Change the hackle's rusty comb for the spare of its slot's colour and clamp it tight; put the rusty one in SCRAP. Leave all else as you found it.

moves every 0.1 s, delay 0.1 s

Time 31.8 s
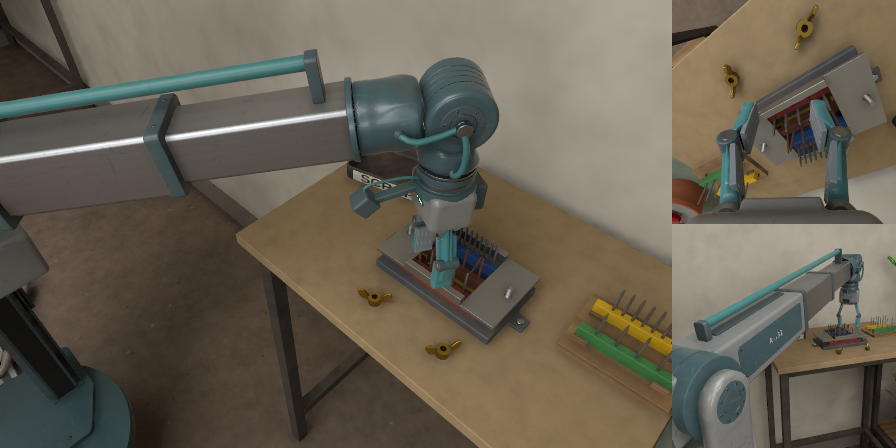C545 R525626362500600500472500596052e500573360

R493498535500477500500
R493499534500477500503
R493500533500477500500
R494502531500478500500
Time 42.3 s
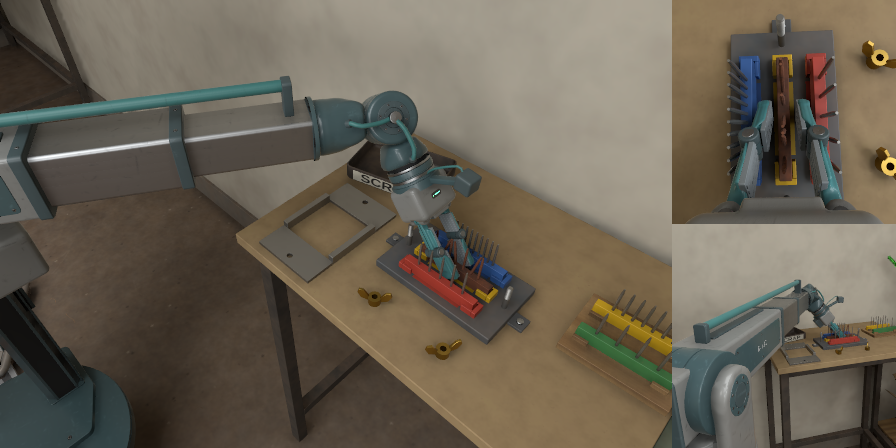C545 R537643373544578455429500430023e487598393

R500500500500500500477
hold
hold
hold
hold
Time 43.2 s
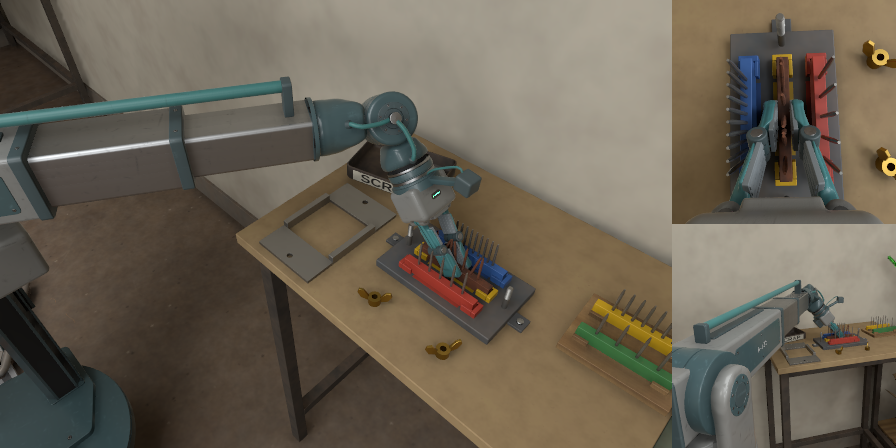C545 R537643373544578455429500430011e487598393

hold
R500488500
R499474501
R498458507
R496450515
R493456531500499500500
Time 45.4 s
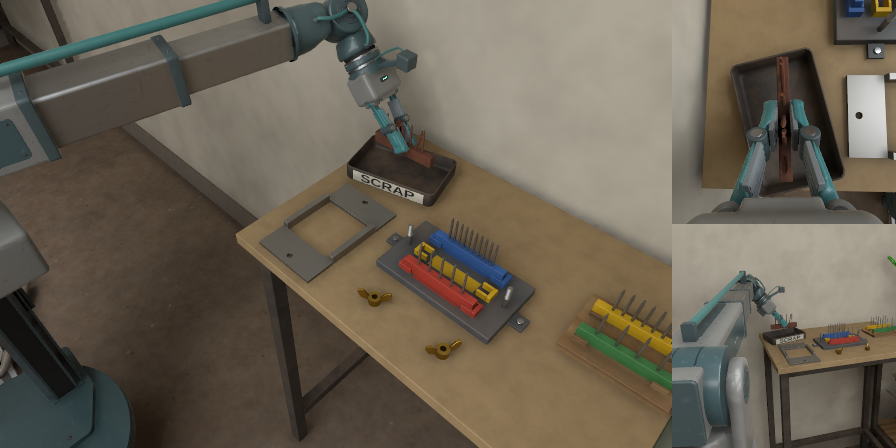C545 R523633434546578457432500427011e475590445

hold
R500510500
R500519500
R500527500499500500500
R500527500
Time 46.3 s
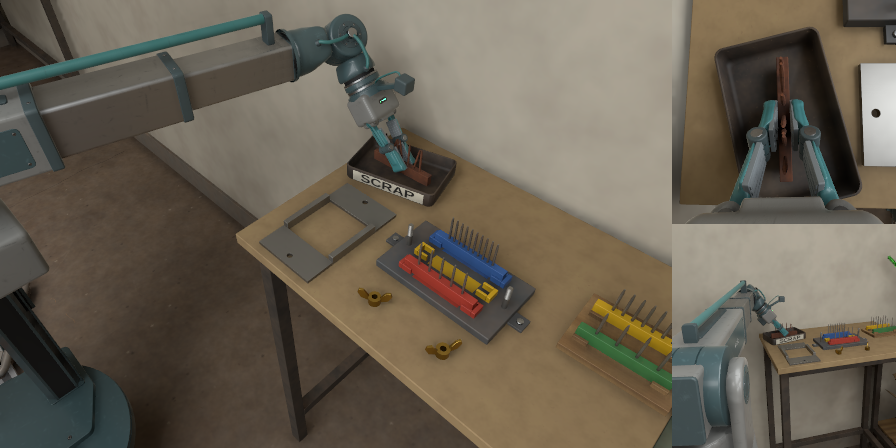C545 R523644434546578457432500427011e475600445

hold
hold
hold
hold
hold
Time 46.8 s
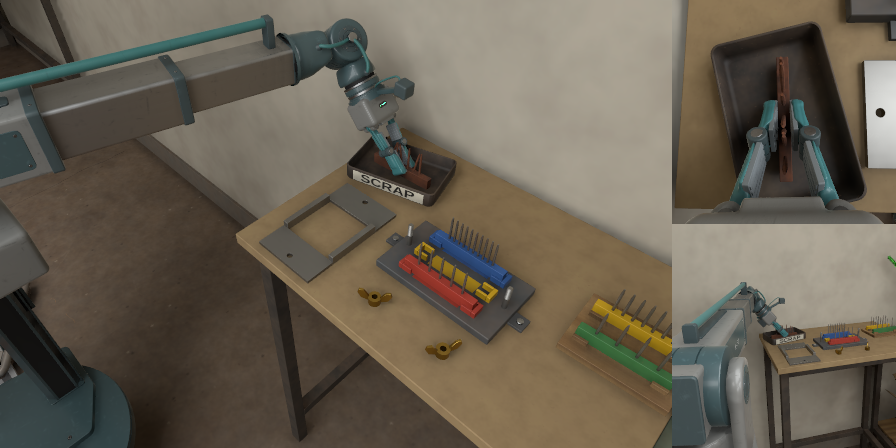C545 R523645434546578457432500427011e475601445

hold
hold
hold
hold
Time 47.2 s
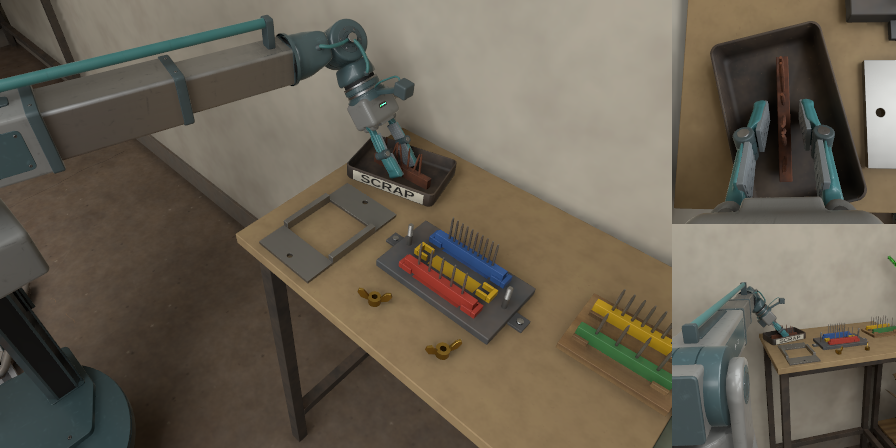C545 R523646434546578457432500427030e475601445

R500487500
R501474499
R504457495
R509449489
R519451477
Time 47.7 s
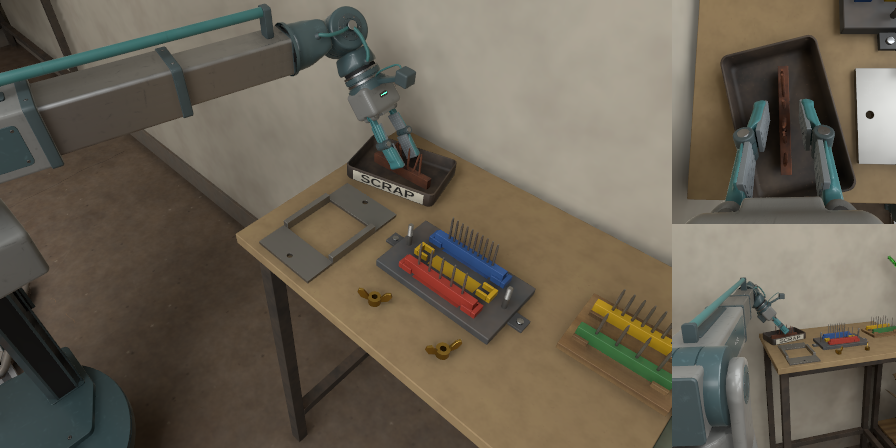C545 R524636433546578457432500427030e476591444

R528459465
R535470456
R540478451
R542485449499500499500
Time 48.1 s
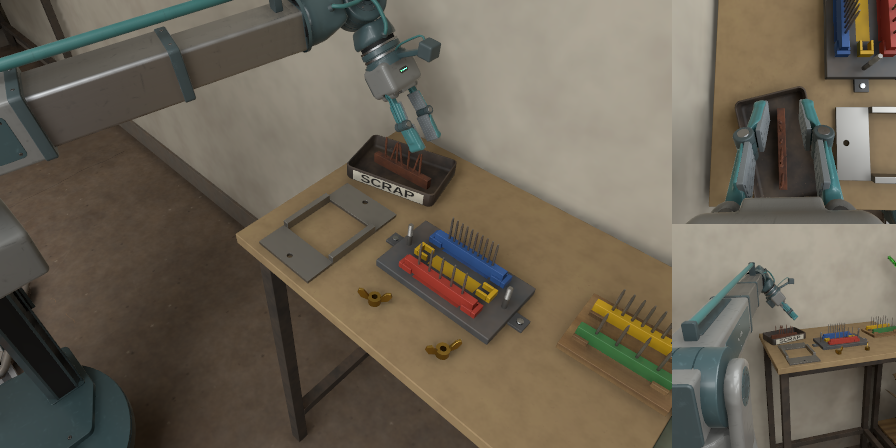C545 R531624423546578457432500427030e483582436

R543490447
R542494447
R542496447
R543498447499500499500
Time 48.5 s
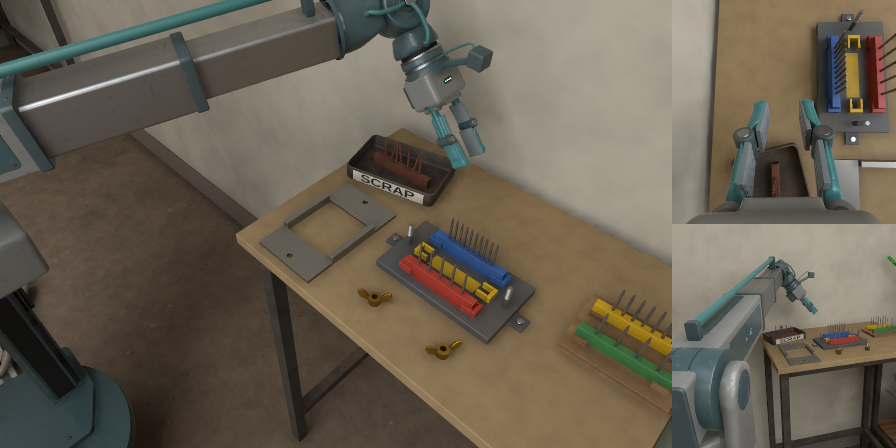C545 R545620406546577456432499427030e496578422

R543500446
R543502446
R543503447
R543504447500500499500
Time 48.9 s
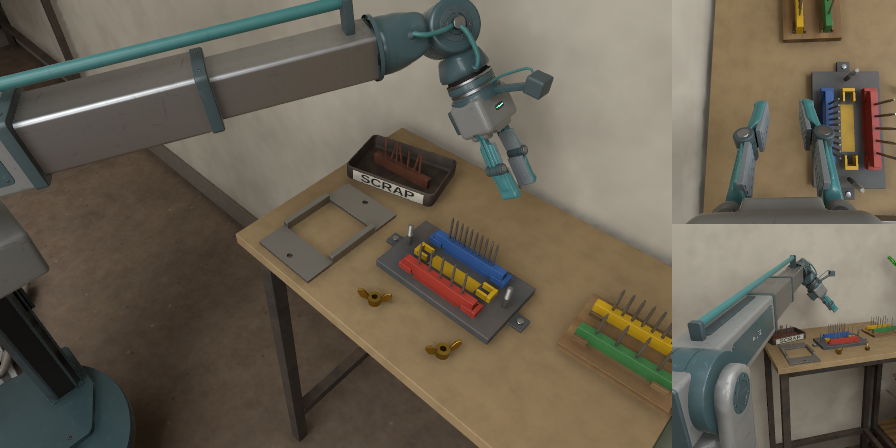C545 R561619385547577456432499427030e512578402

R543505447499500499497
R542507447
R542507447499500499500
R542508449
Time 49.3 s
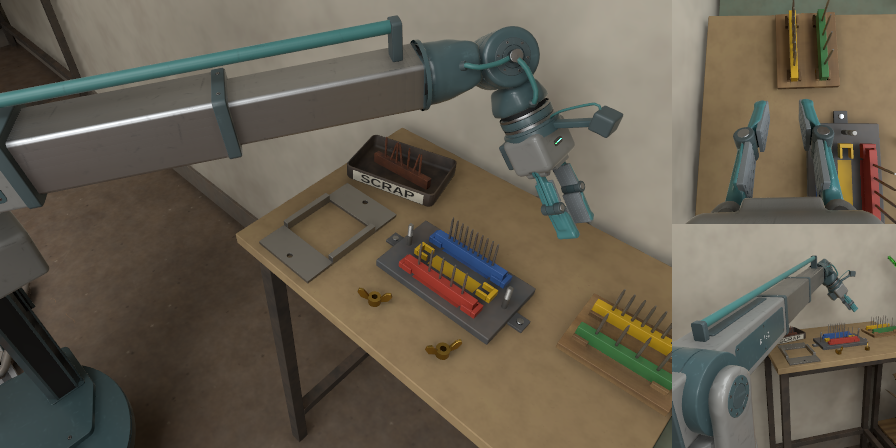C545 R574621370547576455432499427027e522580391

R540507451
R533507459500501499500
R525505469
R514503481
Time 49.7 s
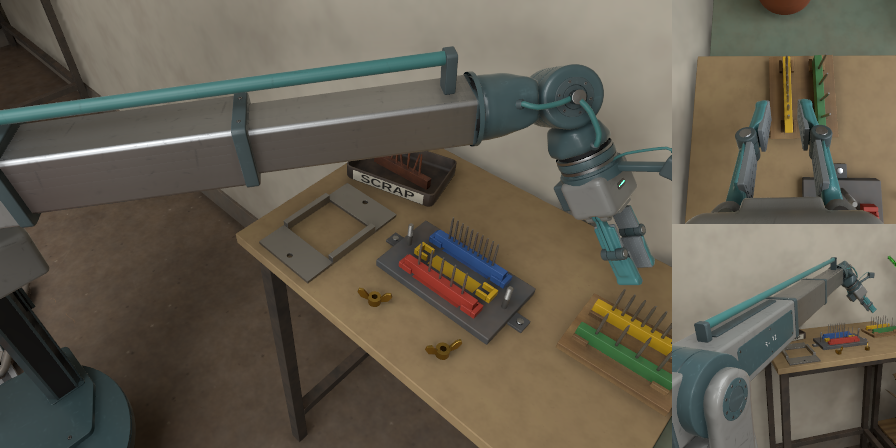C545 R588624352547576455431500427027e537583374

hold
R502501497
hold
hold
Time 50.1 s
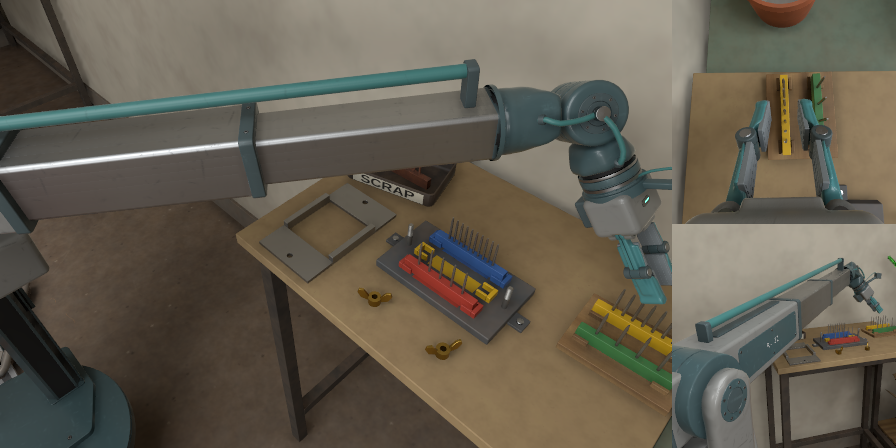C545 R590624348547576455431500428027e539583372

hold
R503507497
R505516495500499500500
R506529494
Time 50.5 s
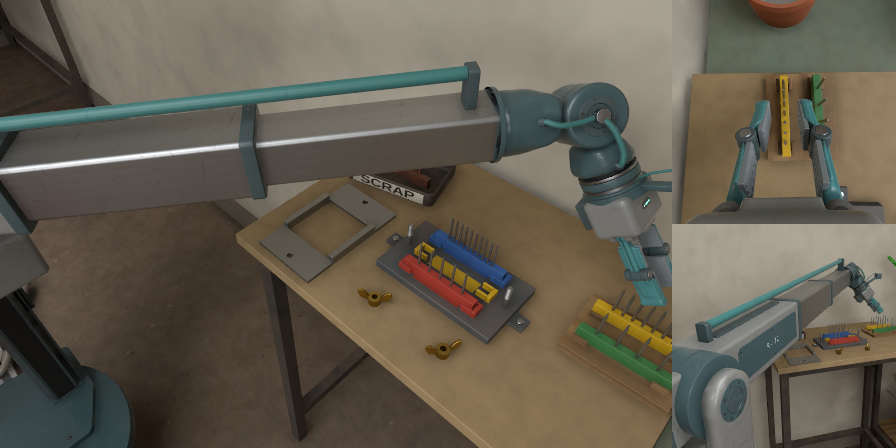C545 R591626348547575455431500428027e539584372

R505536495
R503536497
R502533499
R500526500
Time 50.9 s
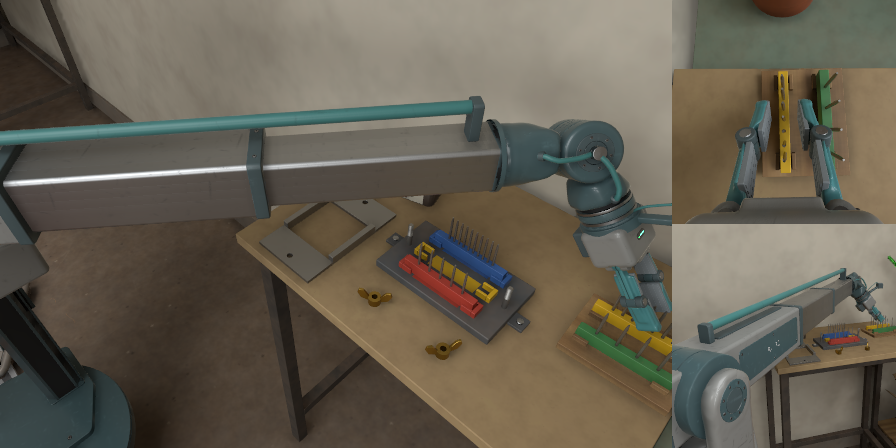C545 R593637346548575455432500427027e540593370

R500519501
R500512500
R500506500
hold
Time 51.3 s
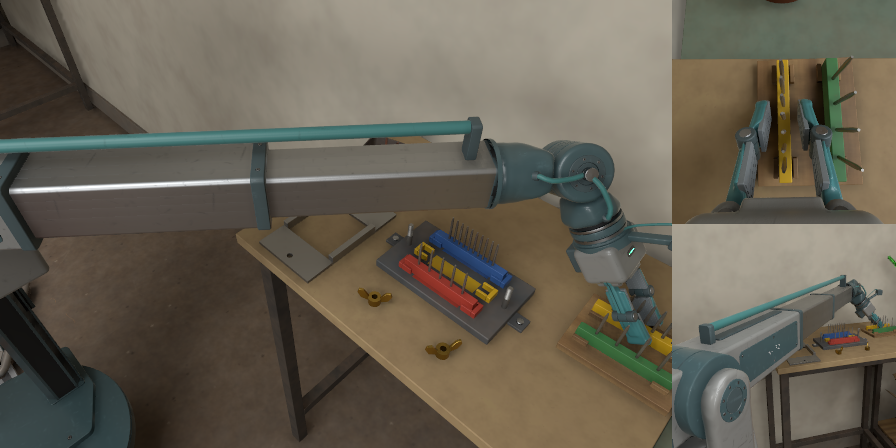C545 R593643346548575455432500427027e540600370

hold
R500500500500500500473
hold
hold
hold
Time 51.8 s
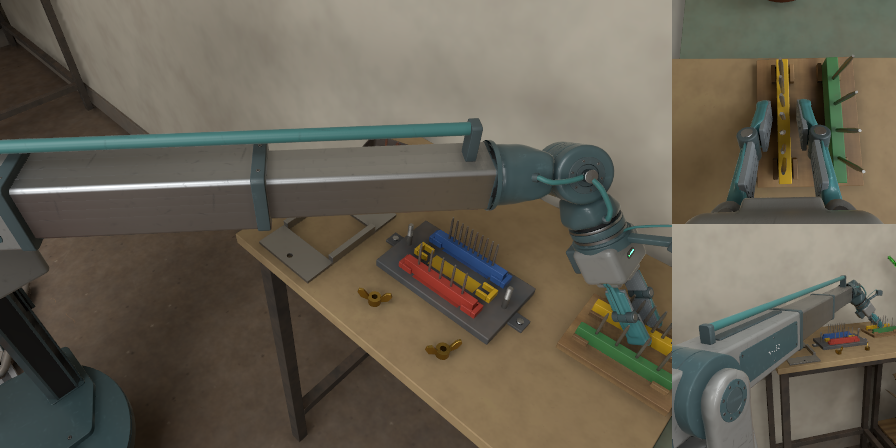C545 R593643346548575455432500427021e540600370

hold
hold
hold
hold
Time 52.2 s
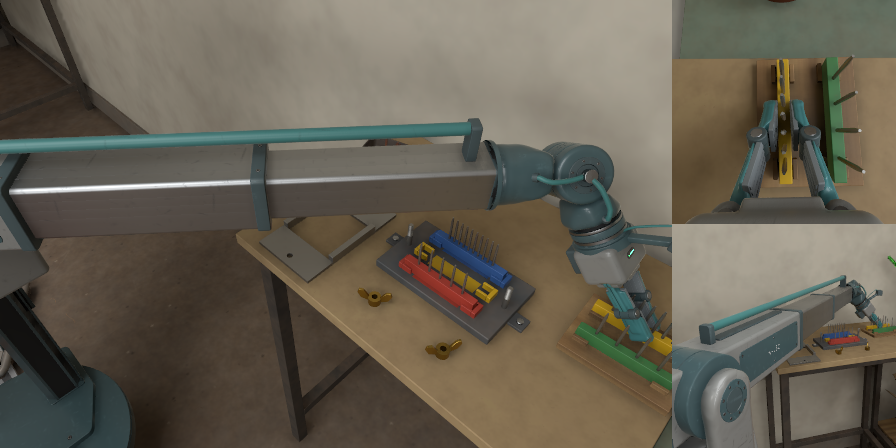C545 R593643346548575455432500427011e540600370

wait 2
R499487501
R495474502
R482462508
R467459515
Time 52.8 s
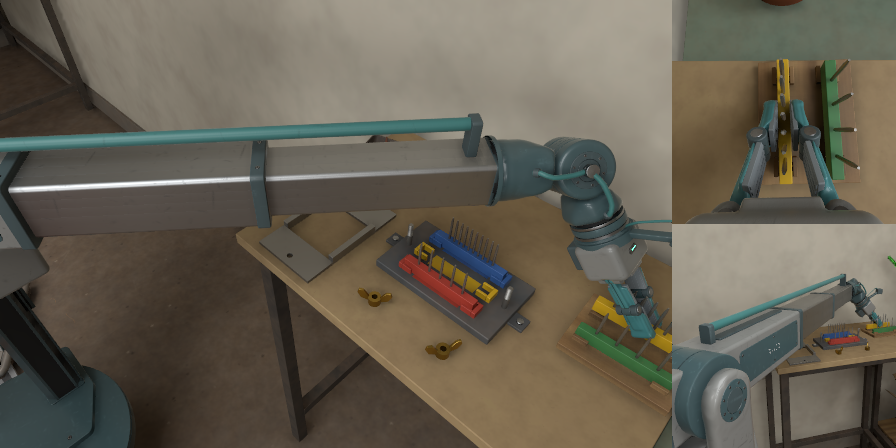C545 R592640346548575455432500427011e540597370

R453464522500501500500
R444471526
R439481529500502500500
R437487530
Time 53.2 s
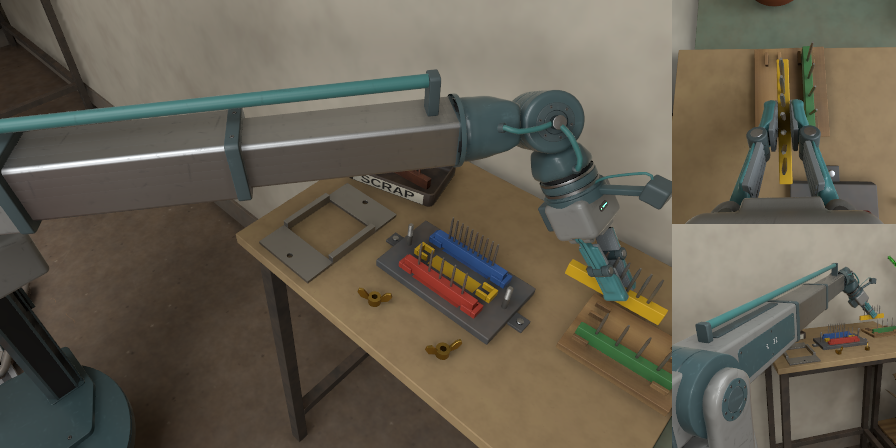C545 R579628353548576455431500427011e527586376

R435492530
R435495530499501500500
R436497529
R440499528500502500500
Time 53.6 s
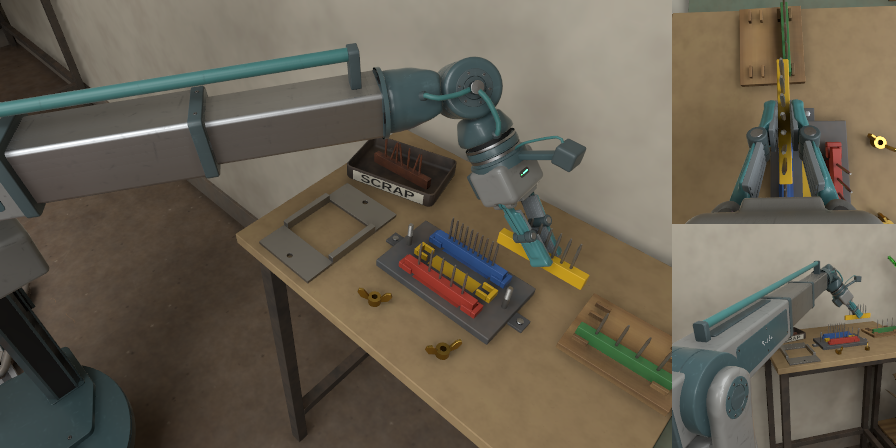C545 R555624364547575454430500428011e501583388

R450500523
R461501518
R477501510
R489500505
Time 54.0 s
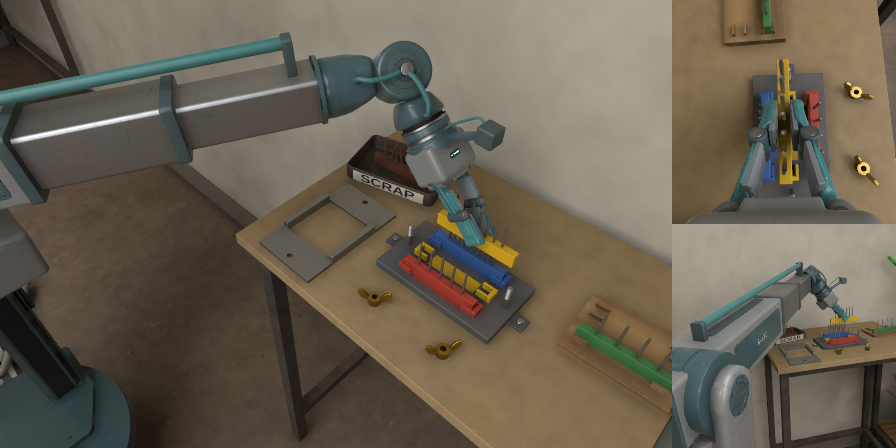C545 R540624371547575453429500430011e489583393

hold
hold
R500500500
hold
R500502500501500499500
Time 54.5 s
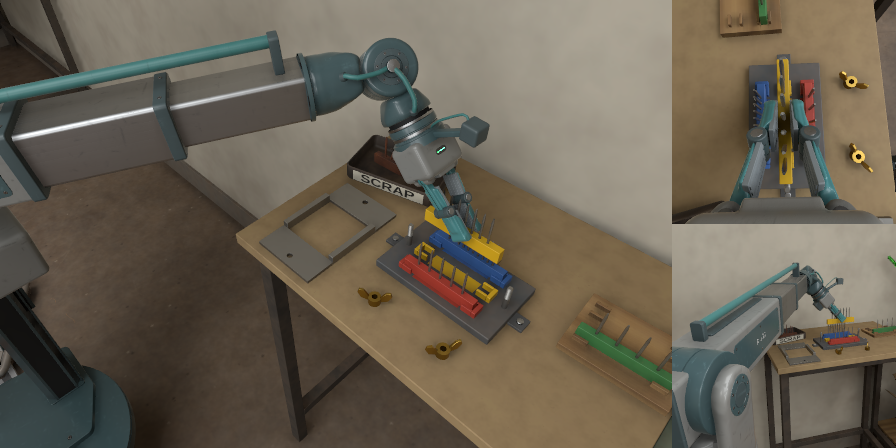C545 R537624373546575453429500430011e486583394

R499506500504500498500
R499516500507500496500
R499529499509500495500
R499535500508500495500
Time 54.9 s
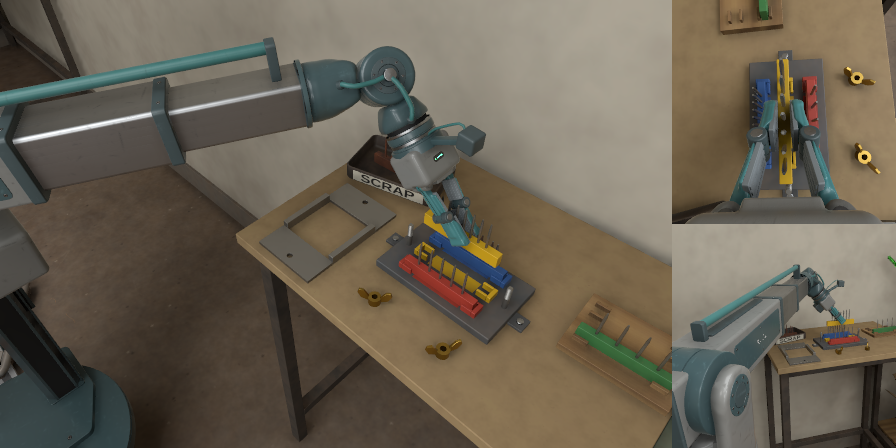C545 R537627373548576457429506430011e485585392

R499534500
R499525501
R500517500
R500510500
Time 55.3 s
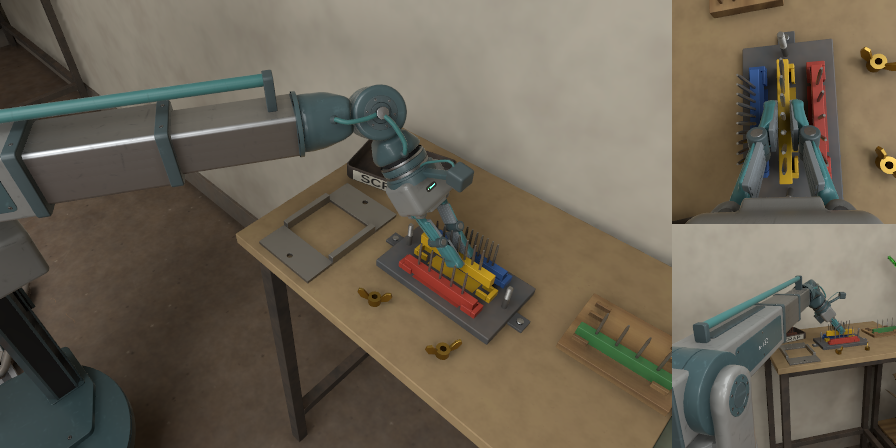C545 R537638373551577461429512430011e483594390

R500505500
R500503500
R501501498
R502501498499500499500
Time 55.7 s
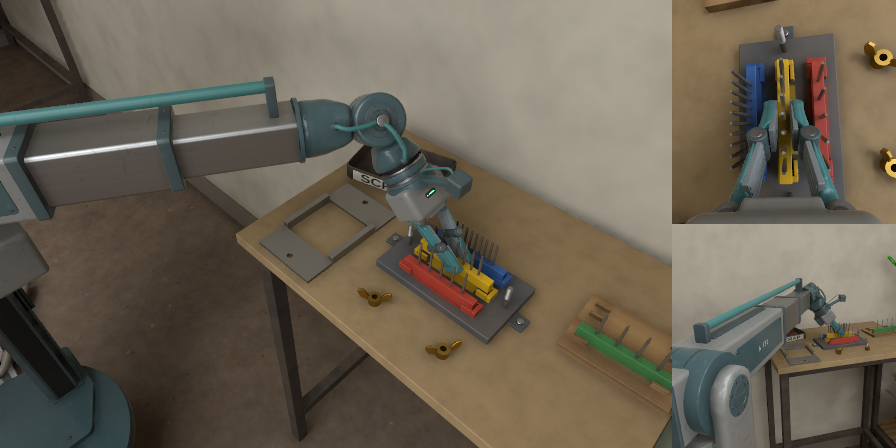C545 R537640372551577461429512430011e483596390

R501502498499500498500
R500502499498500498500
R499502498
R498501498498500501500
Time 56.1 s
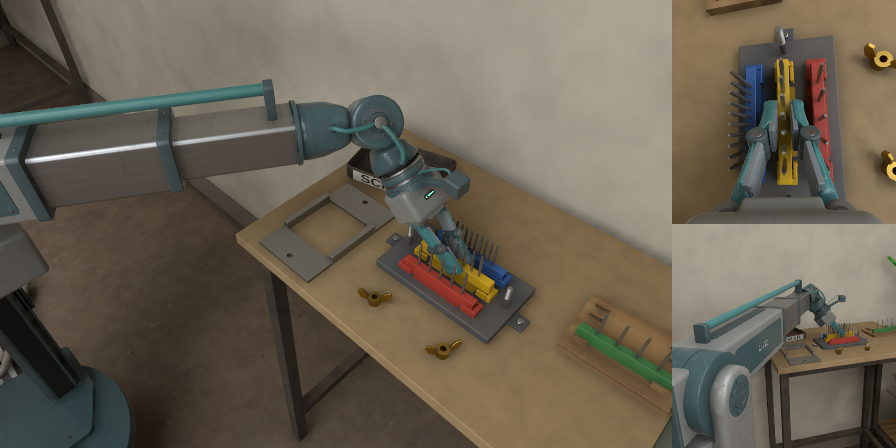C545 R537640372553575460430512430011e482597390

R498501499498500502500
R499502500496500504500
R500503501494500506500
R500503501494500506500
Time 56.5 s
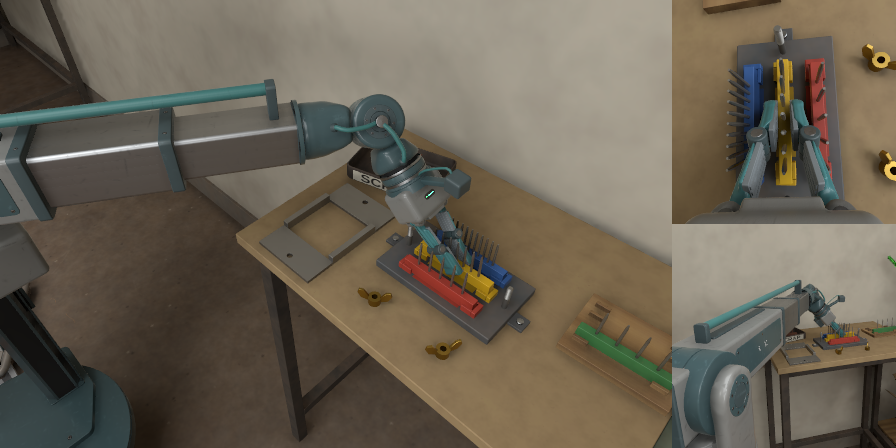C545 R537641372551575458429509430011e483598390

hold
hold
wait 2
R500502500499500501500
R500504501498500502500
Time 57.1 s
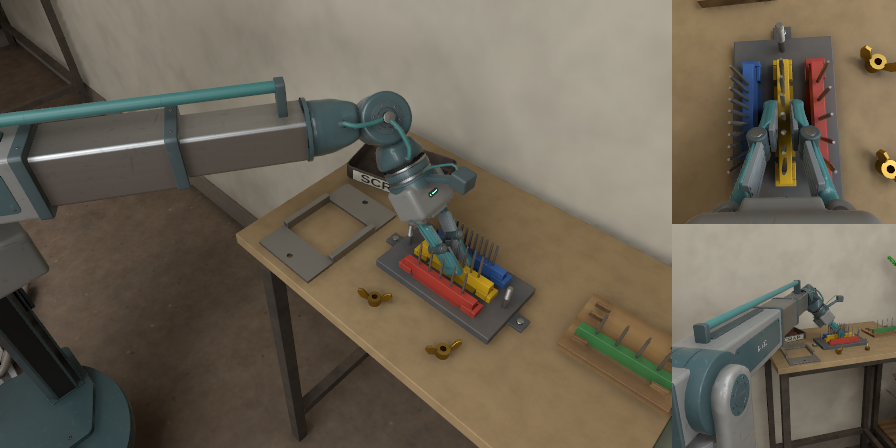C545 R537641373548575455429503430011e485598393

R500505501
hold
hold
R501500500500500500512
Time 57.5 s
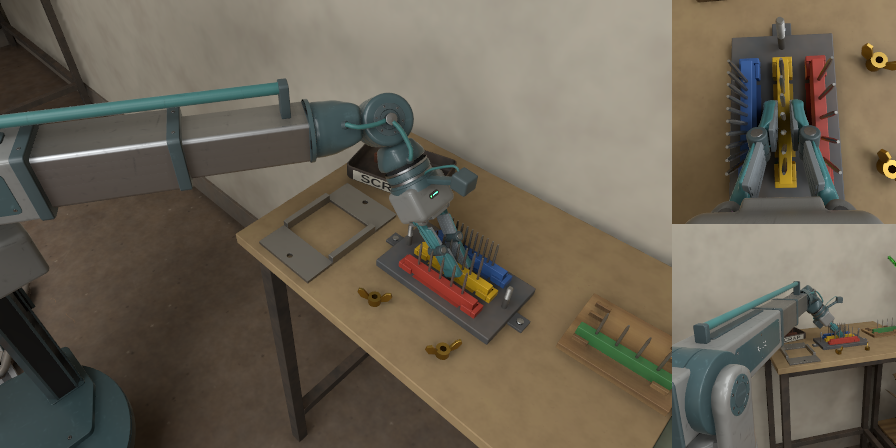C545 R537643373546575454429500430011e486599394

hold
hold
hold
hold
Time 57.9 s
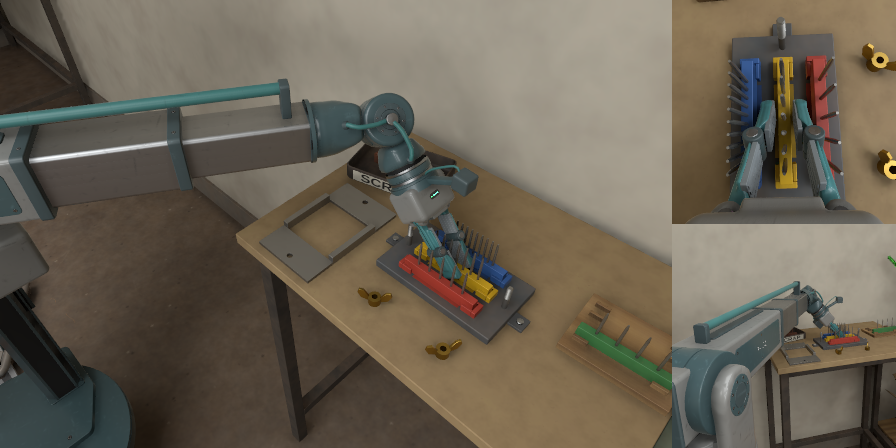C545 R537643373546575453429500430023e486599394

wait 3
R500488500
R499474500
R498456500500500501500
R493446501501500502507
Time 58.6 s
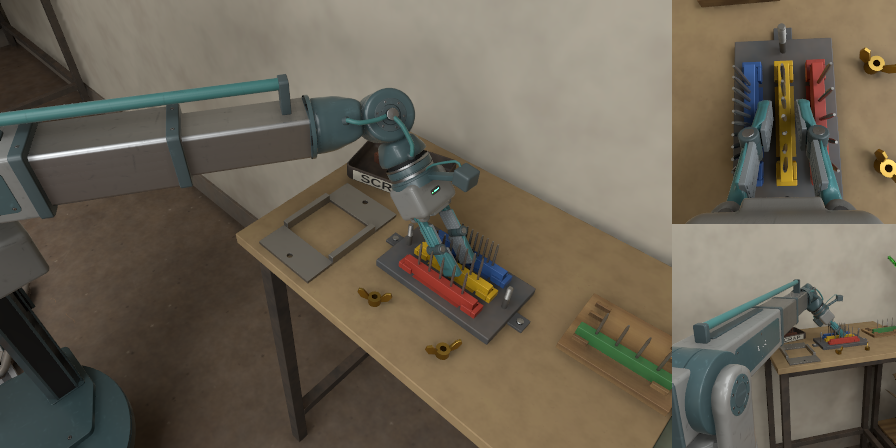C545 R537639373546575454429500430023e486597394

R480447504505500505500
R463457506510500509514
R449475508513500513500
R441492510515500516507
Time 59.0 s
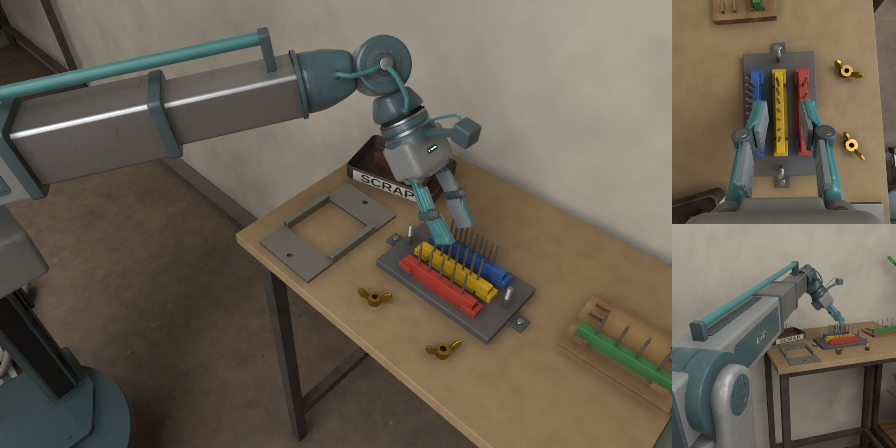C545 R531623374542580457429500430038e483580393

R437507511516500517500
R436516512517500517509
R436523511517500517500
R436526512517500517508
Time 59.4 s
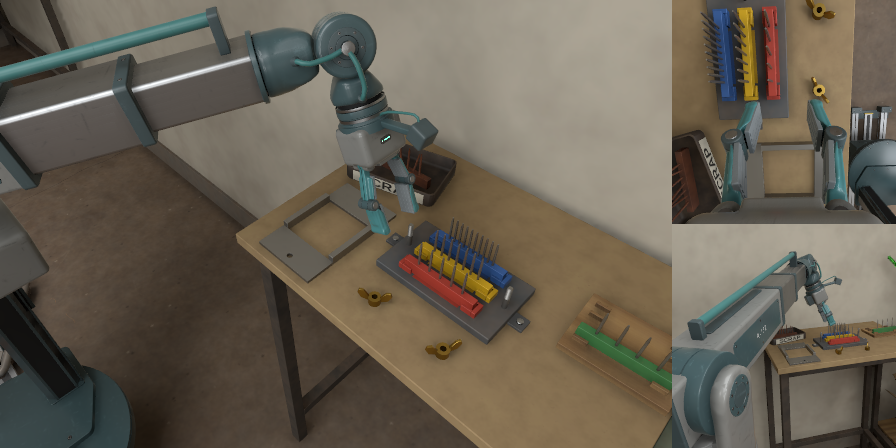C545 R509623378525594475429500430052e469574386

R438529511516500517500
R442529510515500516504
R453525508512500513500
R465519507510500510500
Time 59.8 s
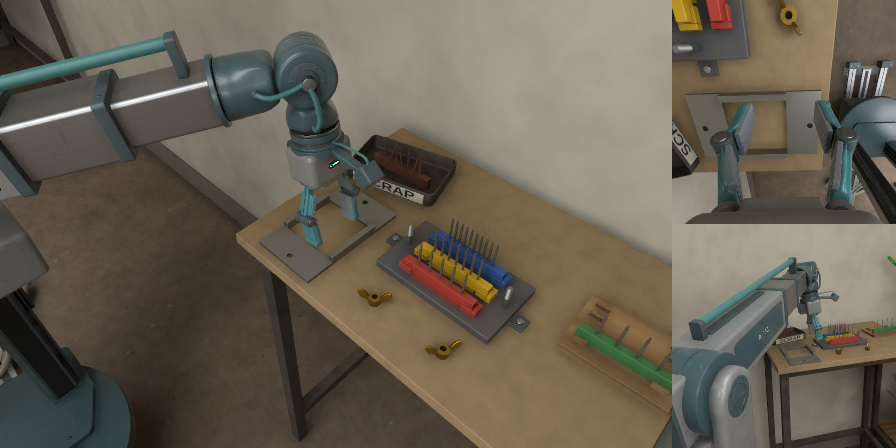C545 R490631381509599491429500430061e461578382

R479512504
R490506502
hold
hold
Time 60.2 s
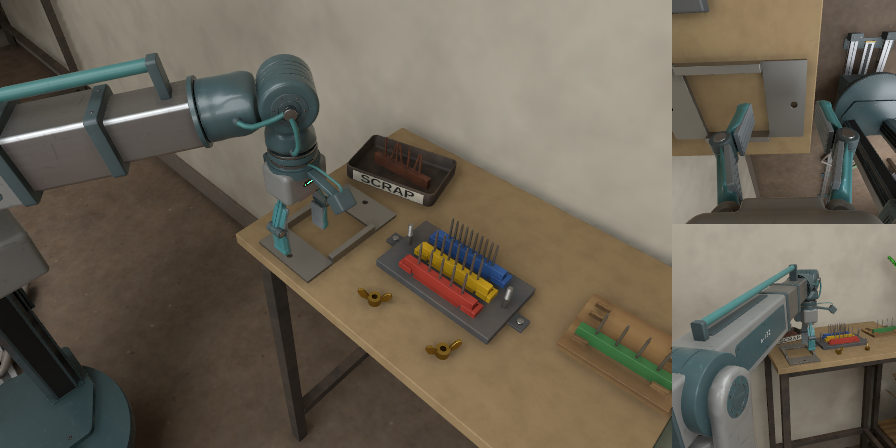C545 R481636383501600500429500430061e456582379

hold
R500509500
R499518500
R499526500
R499528500
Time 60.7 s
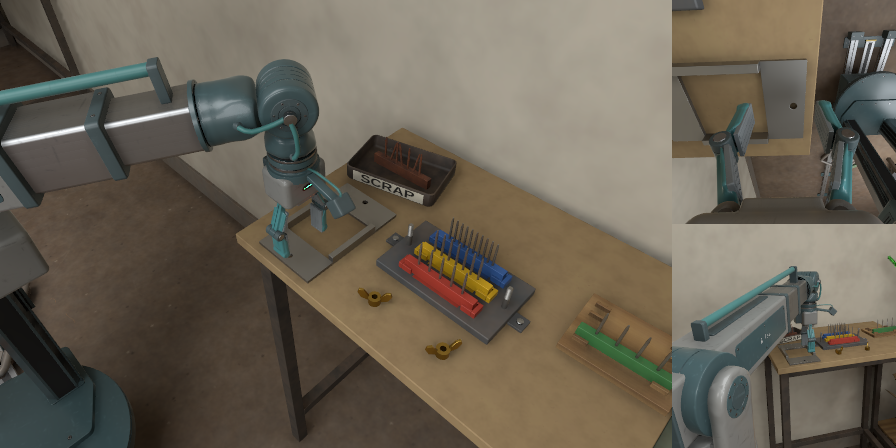C545 R481639383500600500429500430061e456584379

R499525500
R500520500
R500513500
hold
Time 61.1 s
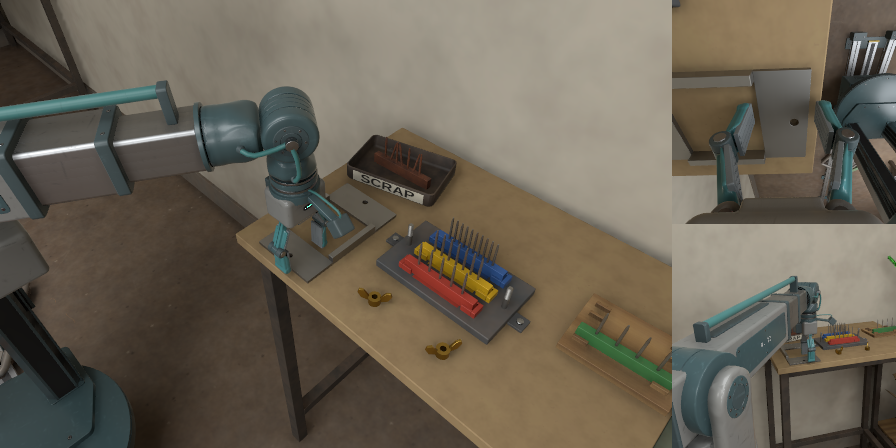C545 R481647383500600500429500430061e456591379

hold
hold
R500500500500500501460
R500500500500500501460
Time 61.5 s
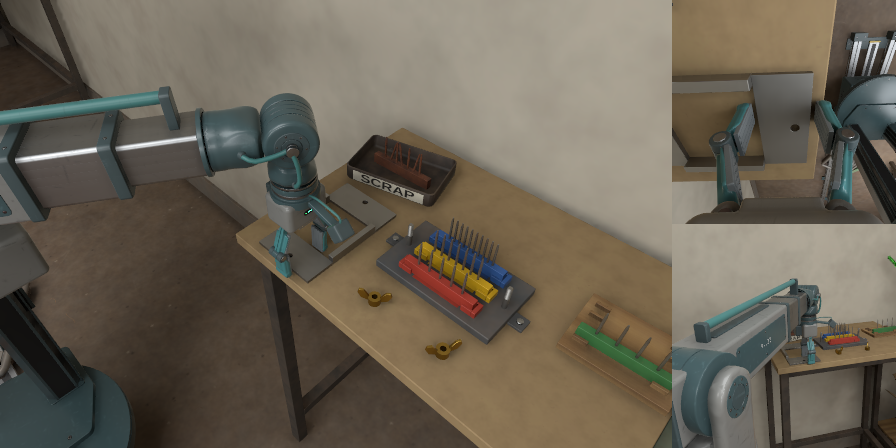C545 R481649383500600500429500430061e456593379

R500500500500500500460
R500500500500500500460
R500500500500500500460
R500500500500500500490
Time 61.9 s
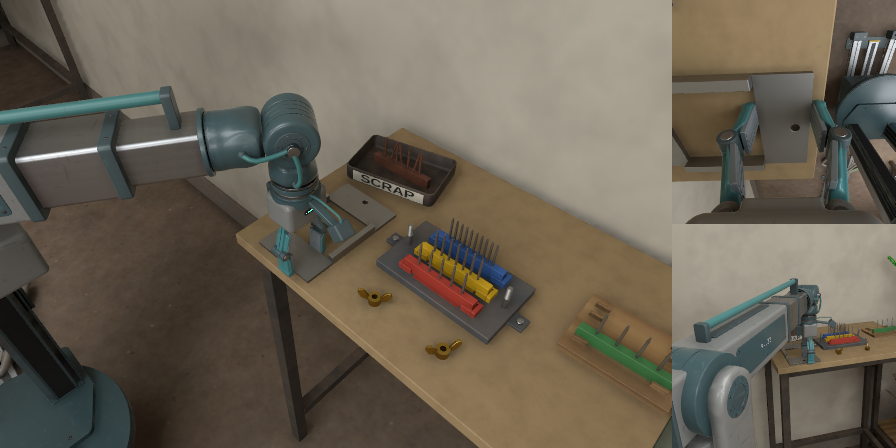C545 R481649383500600500429500430052e456593379

R500500500500500500490
R500500500500500500490
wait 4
R500487500500501500500
R501474500500502500500
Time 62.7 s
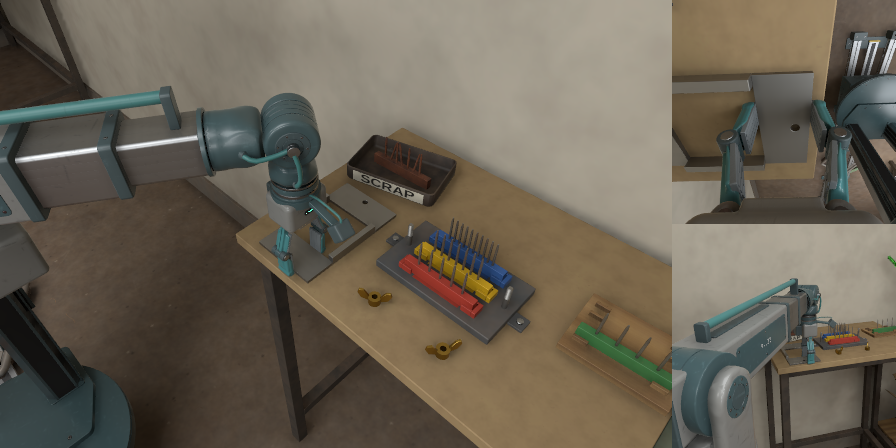C545 R481648383500600500429499430052e456592379

R507460500500508500500
R513453500501514500500
R518457500501520500500
R521465500501523499500
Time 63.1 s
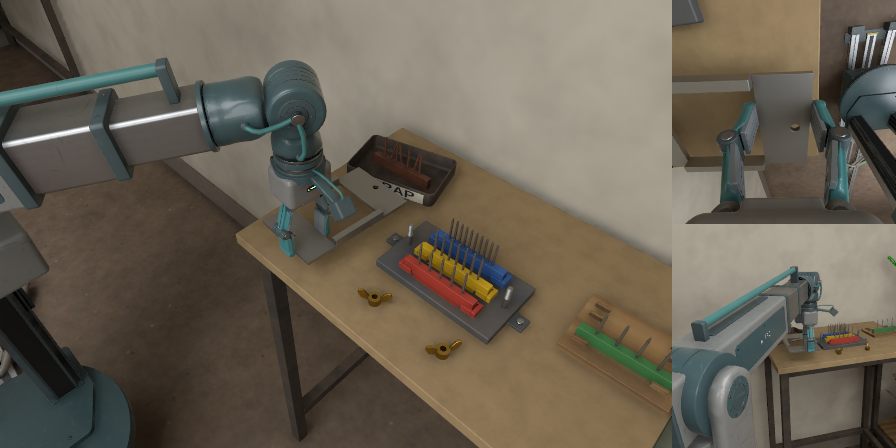C545 R483636383499600499422499437052e458584379

R521475500500524499500
R522481500500524499500
R522484500501524500500
R522487500501524500500
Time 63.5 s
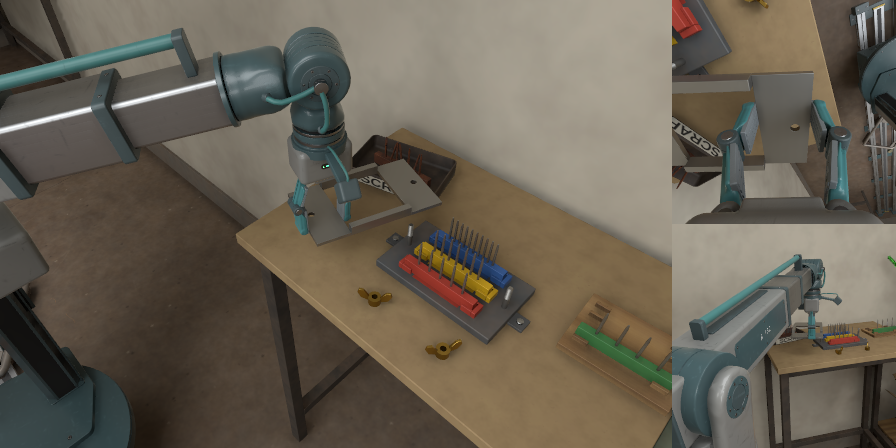C545 R491628383499600499408499462052e465575380

R522489500501524499500
R521491500501524499500
R521492500501524499500
R521494500500524499500
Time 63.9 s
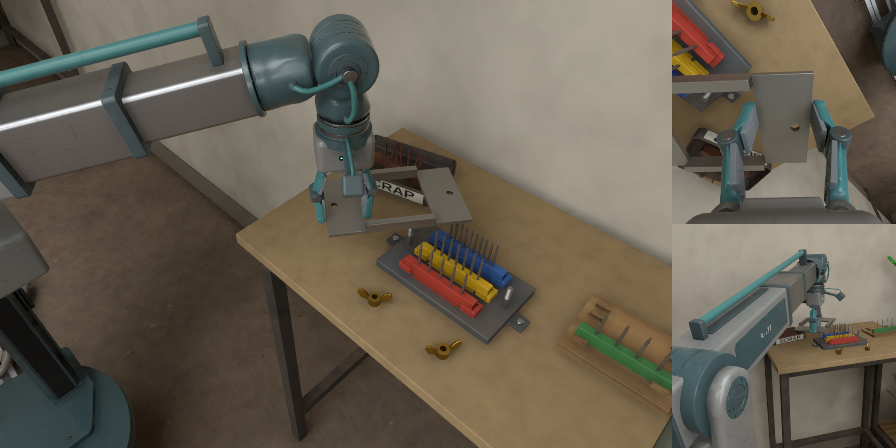C545 R499624383499600500400499493052e475571379

R522495500500523499500
R522496500500523499500
R522497500500524499500
R522498500500524498500
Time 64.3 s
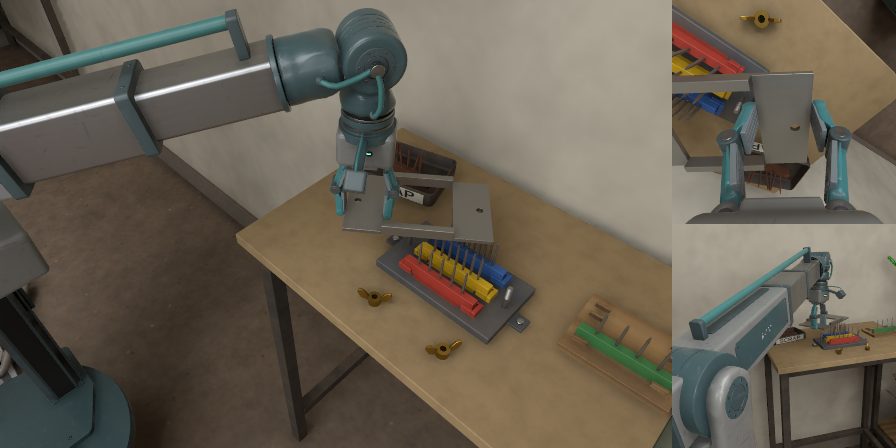C545 R505623383499600500401499517052e480571379

R522500500500524498500
R521501500500524499500
R521503500500524499500
R522504500500524499500
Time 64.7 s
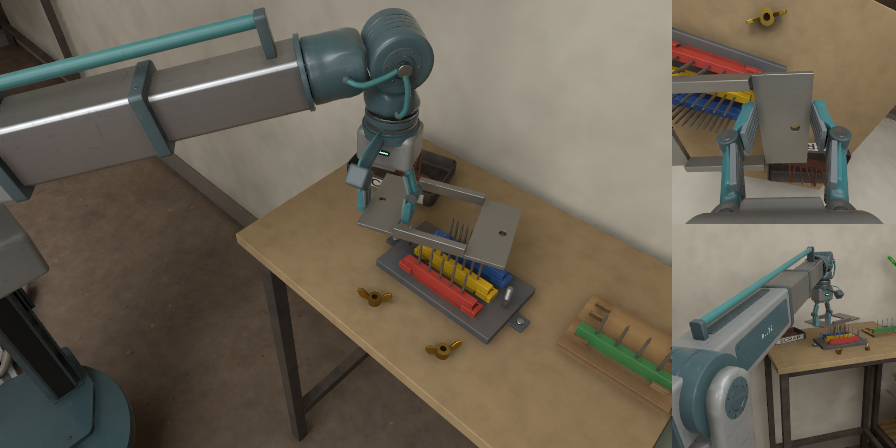C545 R513624383500600500412500547052e489571379

R521508500500524499500
R520513500500522499500
R514520500500516499500
R508523500500509499500
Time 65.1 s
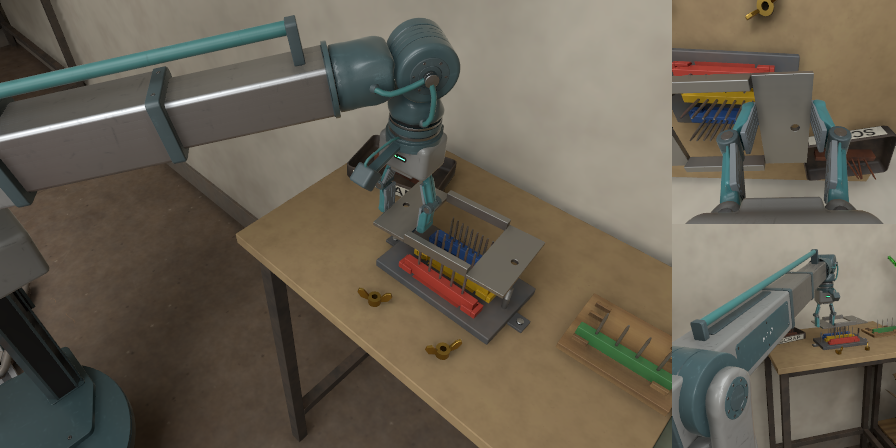C545 R520628383500600500427500568052e495574379

R503517499
R501509499
hold
R500499500
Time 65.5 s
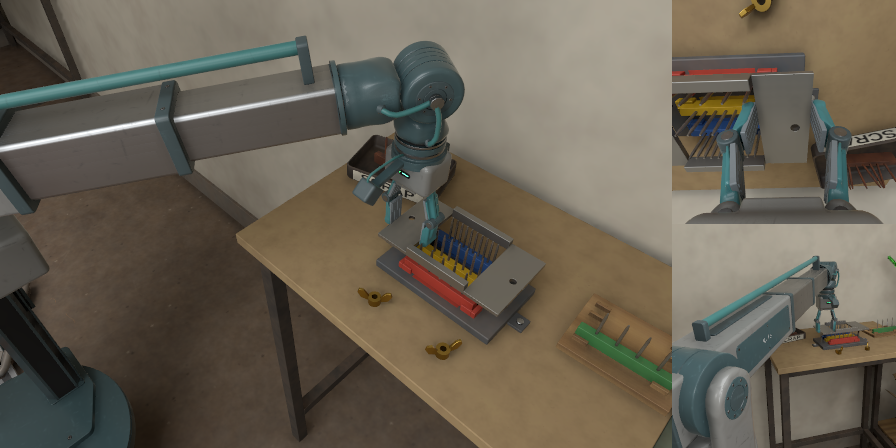C545 R521633382500600501429499571052e496578379

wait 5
R499498501
hold
hold
R500499500
hold
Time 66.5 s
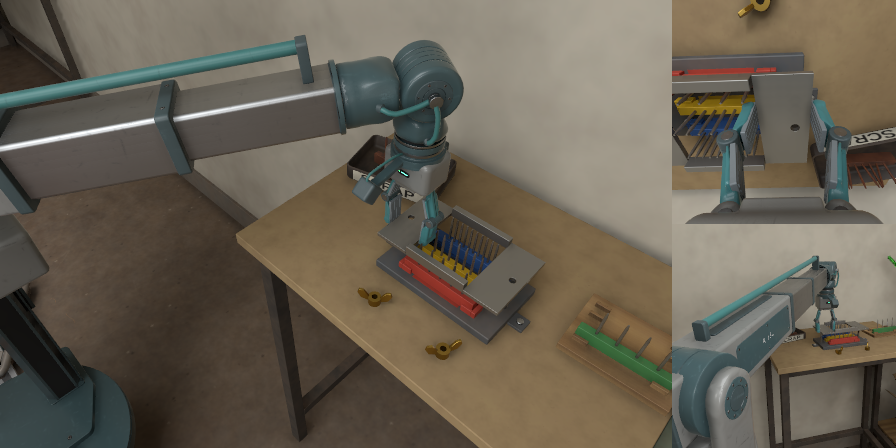C545 R521633383500600501429500571052e496578379

hold
R500505499499501499500
R500511499
R500516500
R501516500499500500500
R500515500
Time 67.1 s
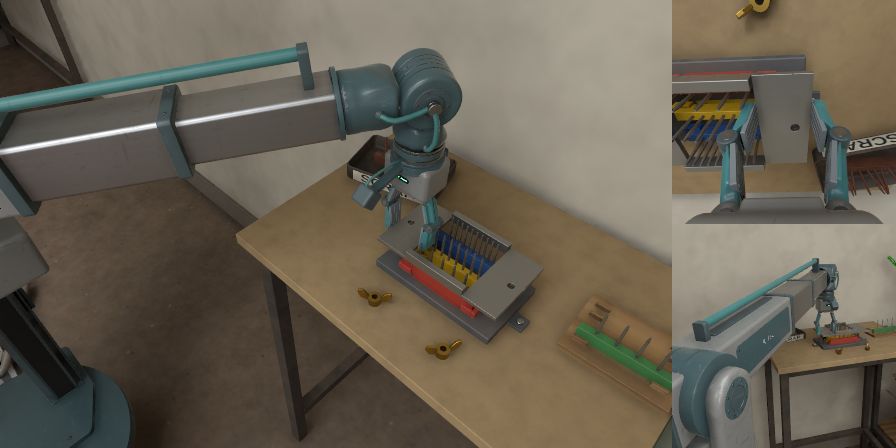C545 R521635383501600500430500571052e496581379

R500512500
hold
hold
R500500500
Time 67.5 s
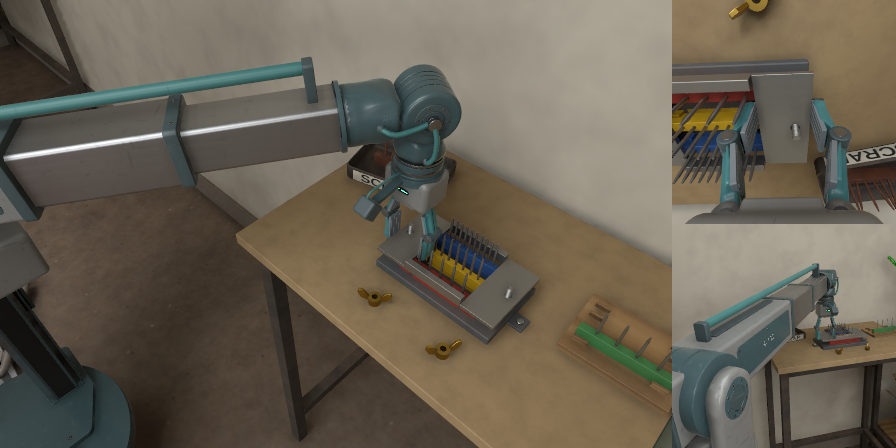C545 R521640383499600500430500571052e496585380

hold
hold
R500501500500500500510
hold
hold
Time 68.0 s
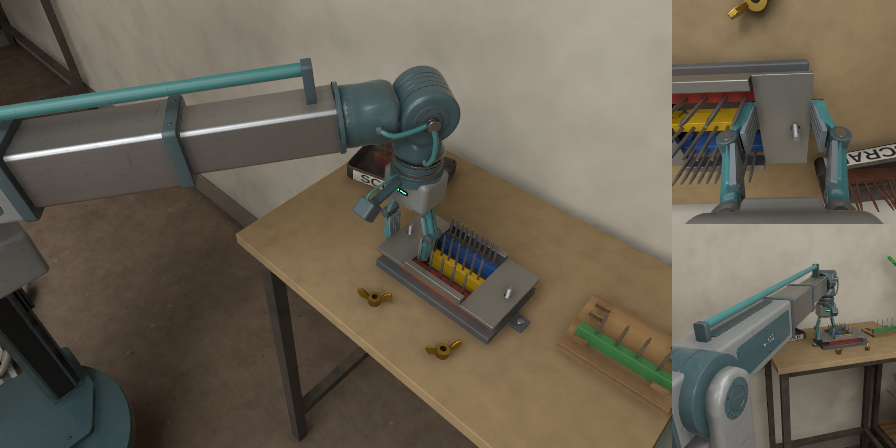C545 R521640383500600500430500571055e496585379

R500500500
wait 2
R500488500
R500474500
R499456498500502500497
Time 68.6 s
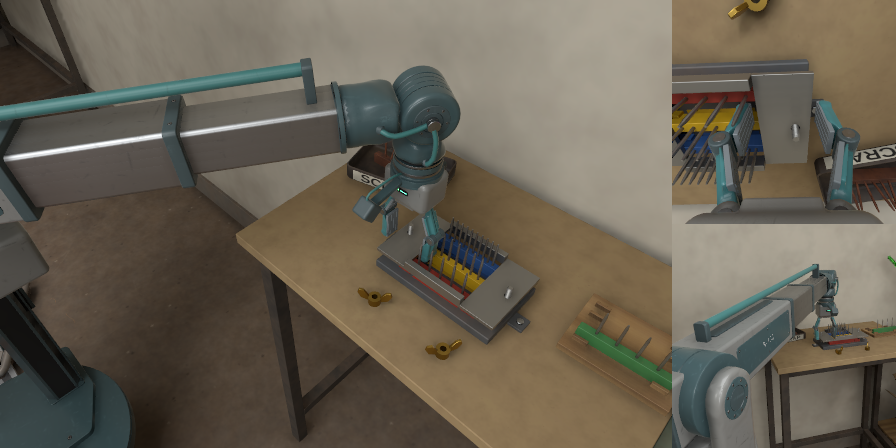C545 R521640383500600500430500571062e496585379

R497448495500504500492
R492456488500511500500
R487472481500517500486
R484492476500521500500
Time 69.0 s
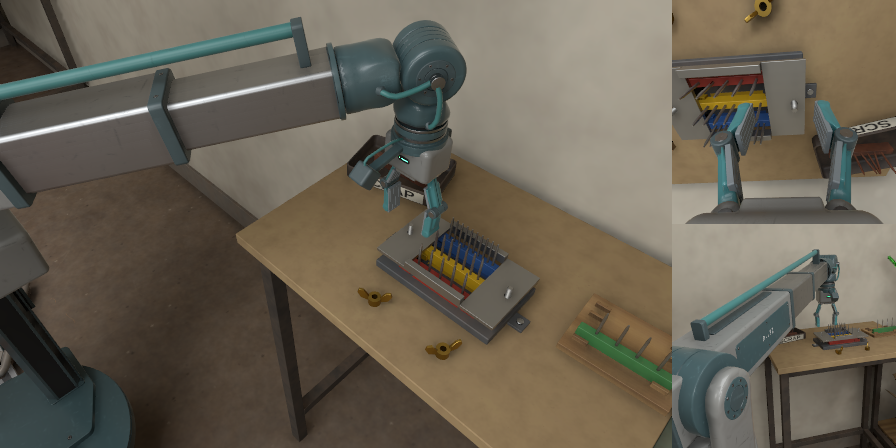C545 R520625381500600500433500574055e495572378

R483507475500522500494
R483517474500523500500
R483523474500523500493
R484527475500523500500
